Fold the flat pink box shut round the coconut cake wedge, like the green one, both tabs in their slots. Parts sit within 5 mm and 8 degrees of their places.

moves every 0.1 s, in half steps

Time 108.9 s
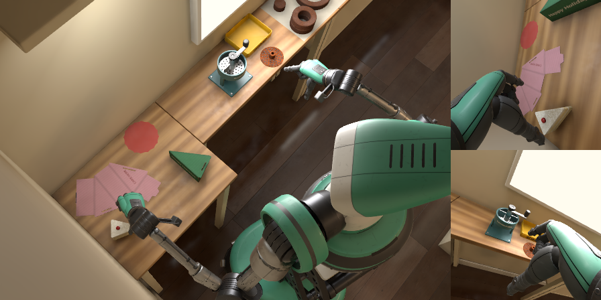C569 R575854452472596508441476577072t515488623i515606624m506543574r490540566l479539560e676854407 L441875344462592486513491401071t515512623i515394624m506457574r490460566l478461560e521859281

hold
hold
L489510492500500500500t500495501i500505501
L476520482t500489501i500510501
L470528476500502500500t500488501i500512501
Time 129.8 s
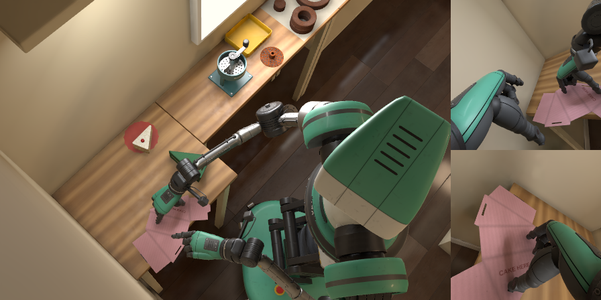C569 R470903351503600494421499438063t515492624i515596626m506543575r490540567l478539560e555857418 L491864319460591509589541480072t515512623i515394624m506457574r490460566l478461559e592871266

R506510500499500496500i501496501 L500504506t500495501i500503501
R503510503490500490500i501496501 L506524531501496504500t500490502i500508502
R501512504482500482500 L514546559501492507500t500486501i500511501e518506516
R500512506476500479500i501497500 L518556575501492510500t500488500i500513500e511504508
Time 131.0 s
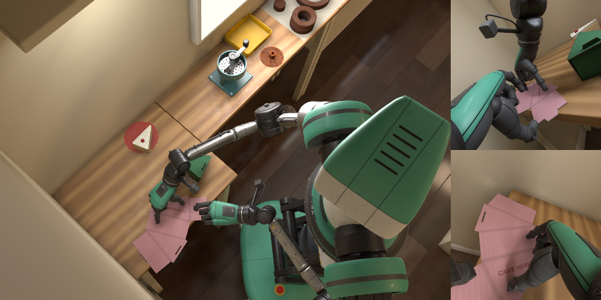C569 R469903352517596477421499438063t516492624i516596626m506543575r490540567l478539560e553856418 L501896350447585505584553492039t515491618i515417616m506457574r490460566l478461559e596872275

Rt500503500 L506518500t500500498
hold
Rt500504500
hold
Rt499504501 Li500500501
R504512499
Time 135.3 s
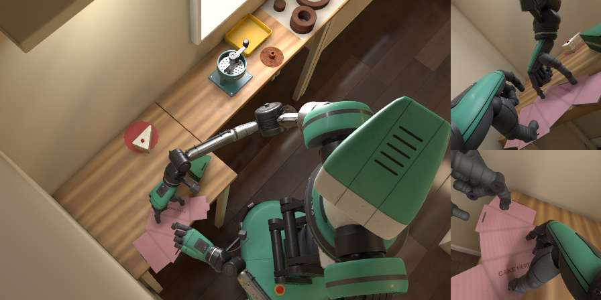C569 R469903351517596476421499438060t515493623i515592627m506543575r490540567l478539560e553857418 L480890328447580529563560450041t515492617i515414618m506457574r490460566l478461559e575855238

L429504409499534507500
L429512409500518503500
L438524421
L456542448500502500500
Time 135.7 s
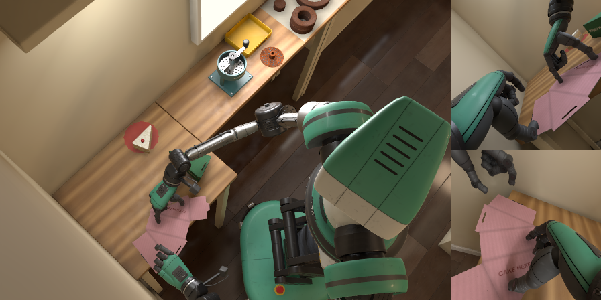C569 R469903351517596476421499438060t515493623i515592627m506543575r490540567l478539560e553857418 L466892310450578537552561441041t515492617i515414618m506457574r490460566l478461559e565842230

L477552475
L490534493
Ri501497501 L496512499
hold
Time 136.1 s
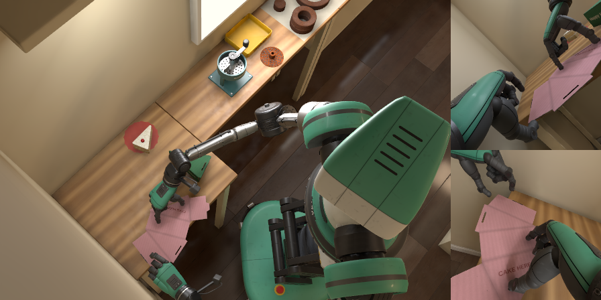C569 R469903351517596476421499438060t515493623i515592627m506543575r490540567l478539560e553857418 L463899307450578537551562440041t515492617i515414618m506457574r490460566l478461559e564844234

hold
Rt499502500i500498500
hold
Ri500499500
Rt500502500i500499500
Ri499500500
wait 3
Rt501501501i500501500
hold
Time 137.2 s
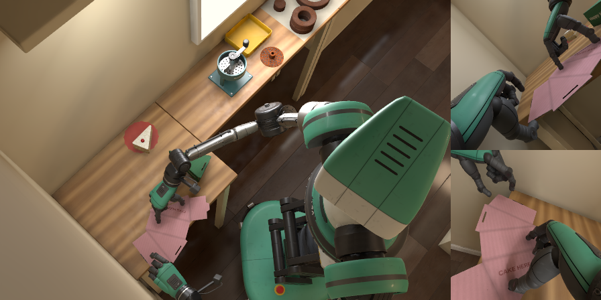C569 R469903351517596477421499438060t515494623i515593627m506543575r490540567l478539560e553857418 L463899307450578537552561440041t515492617i515414618m506457574r490460566l478461559e564844234

hold
Rt502501500i500502499
Ri500503499
Ri499504499
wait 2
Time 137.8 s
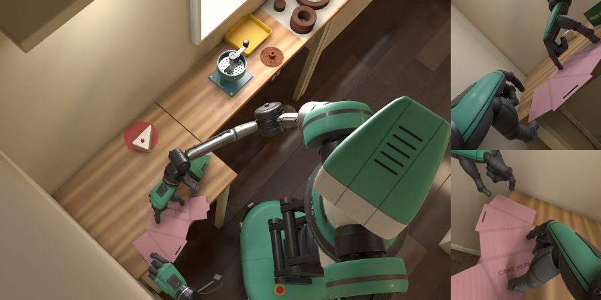C569 R469903352517596477422499438061t516494623i515595626m506543575r490540567l478539560e553856418 L463899307450578537552561440041t515492617i515414618m506457574r490460566l478461559e564844233

hold
hold
hold
hold
hold
Rt502501500
Ri500501500
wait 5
Ri499502499
hold
hold
hold
hold
Ri499501500
Ri499500500
hold
hold
Ri499499500
Ri500499500
hold
hold
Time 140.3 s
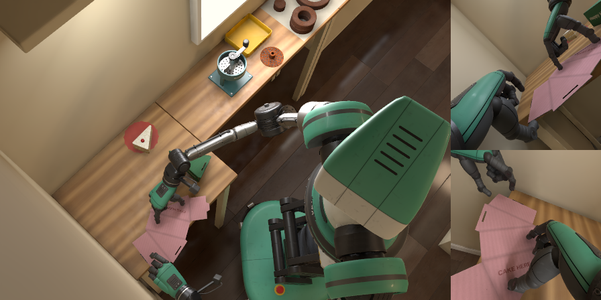C569 R469903352517596477422499438061t517494623i516595626m506543575r490540567l478539560e553856418 L463899307450578537552561440041t515492617i515414618m506457574r490460566l478461559e564844233

Ri500498500
hold
Ri499497501
Ri499496501
hold
Ri500496501
hold
Ri500496501
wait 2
Ri500498500
hold
Ri499499500
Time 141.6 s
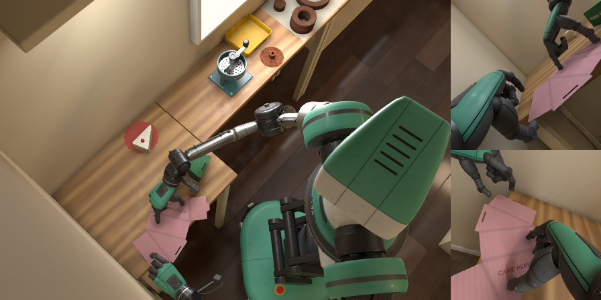C569 R469903351517596477422499438060t517494623i515595627m506543575r490540567l478539560e553856418 L463899307450578537552561440041t515492617i515414618m506457574r490460566l478461559e564844233

hold
hold
Ri500499500
hold
hold
Ri500499500
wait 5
Ri499498500
hold
hold
Ri500497501
Ri500496501
hold
Ri500496501
hold
hold
hold
Ri500497500
Ri500498500
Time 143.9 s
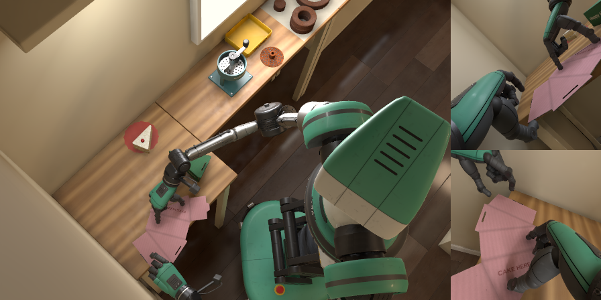C569 R469903352517596477422499438060t517494623i515594627m506543575r490540567l478539560e553856418 L463899307450578537552561440041t515492617i515414618m506457574r490460566l478461559e564844233

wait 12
Ri499497500
hold
hold
hold
Ri500496501
Ri500495501
hold
Ri500494501
hold
hold
L496518501
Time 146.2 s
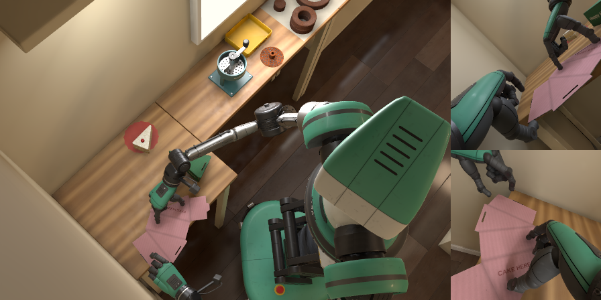C569 R469903351517596477422499438061t517493623i515594626m506543575r490540567l478539560e553857418 L463899307450578537552561440041t515492617i515414618m506457574r490460566l478461559e564844233

Ri500494501 L489532506
L480528517
L473508527
L479488527
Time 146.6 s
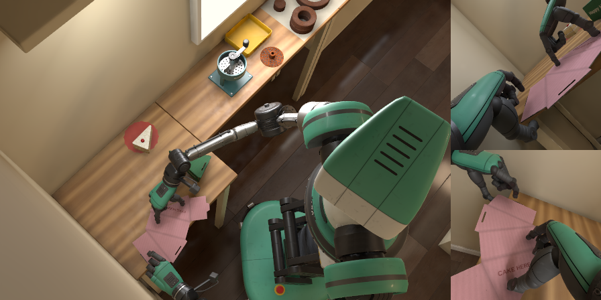C569 R469903351517596477422499438061t517493623i515594627m506543575r490540567l478539560e553857418 L460904310450578537552561440041t515492617i515414618m506457574r490460566l478461559e561847239

L486474517
L494462508
L499458504
L503452508500504506500
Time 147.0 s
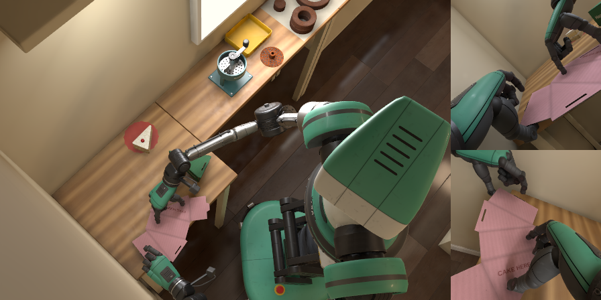C569 R469903351517596476421499438060t518493623i515594627m506543575r490540567l478539560e553857418 L458897312450578537552561440041t516492617i515414618m506457574r490460566l478461559e559844237

L507448518499510510500t499500500
L510446524497512511500
L510446530499510507500
Ri500495501 L511450534500508506500
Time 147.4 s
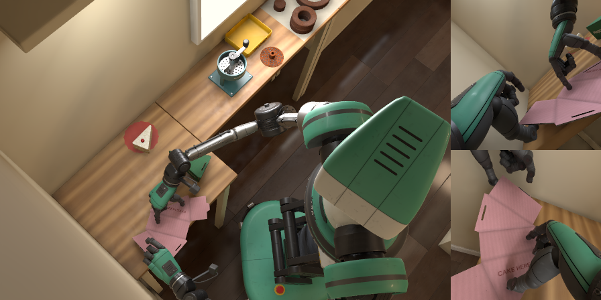C569 R469903351517596476421498438060t518494623i515594627m506543575r490540567l478539560e553857418 L460886317447575539543564436042t515492618i515414618m506457574r490460566l478461559e558839234

L511454540
L511462545
L511464551
Ri500496500 L513472555501500499500
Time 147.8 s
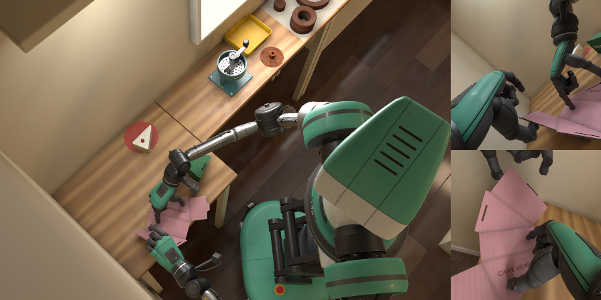C569 R469903351517596476421498438060t518494623i515594627m506543575r490540567l478539560e553857418 L462878326447574541541565436042t514492618i515414618m506457574r490460566l478461559e556837234

Ri500497500 L513478555503498497500t500499499
L513486558503496497500
L511490551503496497500t501499499
L500504503500498500500
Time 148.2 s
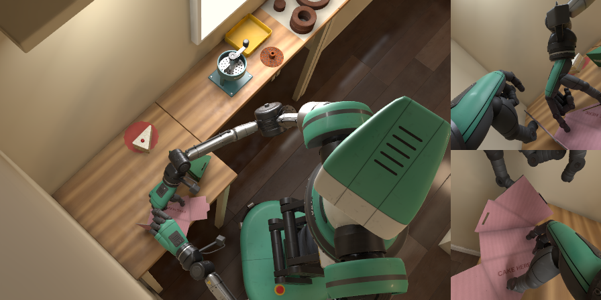C569 R469903351517596476421499438060t518494623i515594626m506543575r490540567l478539560e553857418 L465874337447575541544565438041t514492617i515414618m506457574r490460566l478461559e553839238

L487516448499502501500t501500500
Ri500496501 L480530418497504503500
Rt499501500 L483538418497504503500t501502503i500498504
Ri500495501 L494546429t501506507i500493507
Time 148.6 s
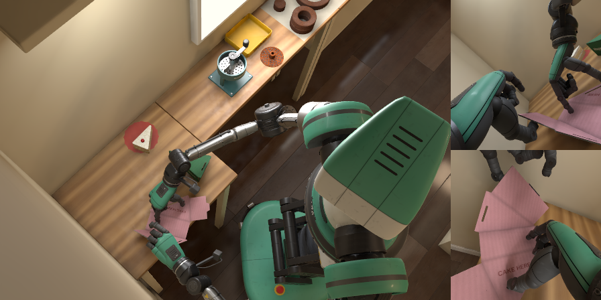C569 R469903351517596476421499438060t518494623i515594627m506543575r490540567l478539560e553857418 L462879324447574541541565436042t515492617i515414619m506457574r490460566l478461559e556838234

R504508501t498508503 L513546436t496512507i500488506
R504482504501502499500t497514502i500494500 L548534449t499511504i500491503
R503450508504506499500t497515501i500493499 L578520459501500499500t501507501i500495501
R496418518506512503500t498508499 L575514470513496490500
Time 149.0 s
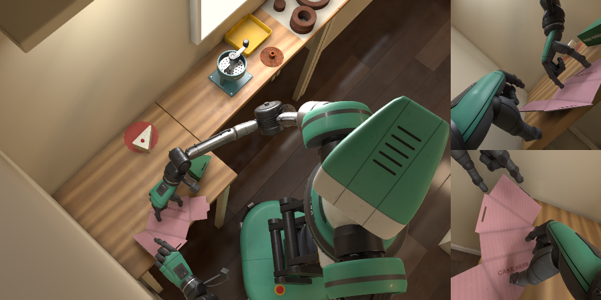C569 R470899352517596477420500440045t516506625i515588627m506543575r490540567l478539560e553856419 L471886313447575541541564436060t514504624i515401625m506457574r490460566l478461559e567840228

R490404533507518504500 L554516477525490480500t501501500
R484410549510526507500t500509500i500491500m500500498r500500498l500500499 L528516486538486467500
R477424565513532507500t500501500i500499500m500500499r500500499 L510514490545484460500
R472452579516540510500t500503500i500497500 L500514492549482456500
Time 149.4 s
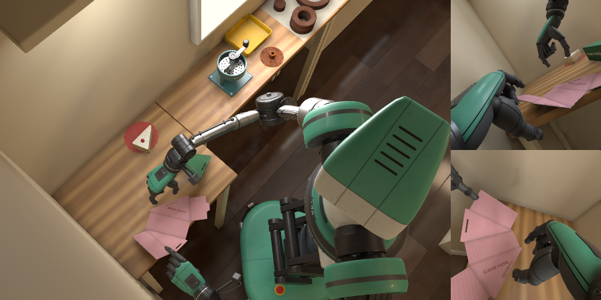C569 R466881362509598482411500454035t515513625i515582626m506543574r490540565l478539559e553852426 L479889310458572555560567456061t515505624i515401625m506457574r490460566l478461559e576844226

R466476591518548513500t500497500i500502500m500500501l501500500 L501516493549480456500
R467494595521550513500t500499500 L501518493548480458500
R466498599521550513500 L501518493548480458500
R465500598521550513500 L499518493548480458500
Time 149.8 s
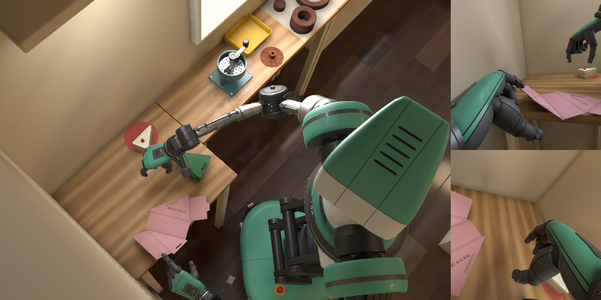C569 R459878381496600494401495487038t515511625i515584626m506543574r490540566l479539559e556850431 L479892309470561574583555489061t515505624i515401625m506457574r490460566l478461559e578847228

R463502599521550513500t500501500i500499500 L497516494548482458500
R463506596521548513500t500503500i500498500 L489516500540484466500
R463510596521546513500t500510499i500491499m500500498r500500498l500500499 L479518504528488475500
R462518595518540513500t500499500i500501500m501500500r500500501l500500501 L466516511514494486500
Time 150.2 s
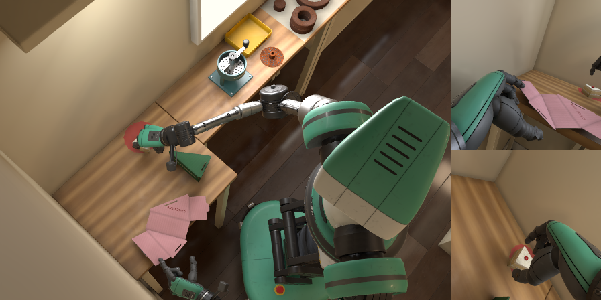C569 R451879402488599511403486520033t515514625i515580626m506543574r490540565l479539559e556850431 L477895310474545586594532511061t515505624i515401625m506457574r490460566l478461559e578850231

R465524589516534510500t500498500i500501500m500500501r500500501l500500501 L455510517
R479518558508522506500m500500501 L451508521
R492508523 L451508521
L451508518
